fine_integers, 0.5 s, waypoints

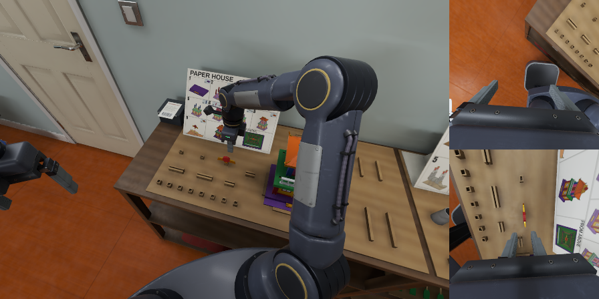R 507 -188 146, 0 0 -100, 84 -55 0, 28. L 324 278 362, 0 0 -100, 0 -100 0, 110. Base. Camera 45 -21 728, 60 -18 -78, -29 -96 0
50667,-18759,14610,-27624,-14944,81,2807,32411,27819,36164,-31409,1,20,11000,0,0,0

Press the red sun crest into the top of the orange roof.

51907,-17041,9093,-27621,-14959,-13,2807,32409,27817,36164,-31411,1,13,11000,2,0,1
